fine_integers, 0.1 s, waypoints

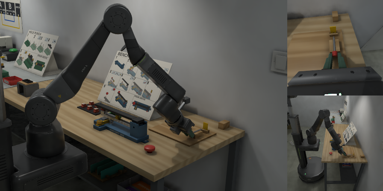R 566 -306 33, 70 -1 -71, -1 -100 0, 17. Base. Camera -596 -1212 668, 67 68 -30, 72 -70 2
56586,-30615,3254,28979,-145,11952,1659,0,0,0

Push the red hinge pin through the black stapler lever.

56539,-30613,3311,28987,-8,11984,949,-14,36,-5
